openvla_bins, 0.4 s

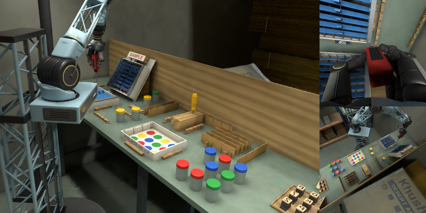R -458 -312 1920, -15 86 48, -71 -44 56, 36, tips 0 -26 174, 30 25 179, 0 33 179, -30 -2 173. Base. Camera 672, 6 -93 -37

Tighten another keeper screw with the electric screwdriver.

127 135 130 128 128 128 36 128 128 128 128 128 128 128 128 128 128 128 128 128 128 128
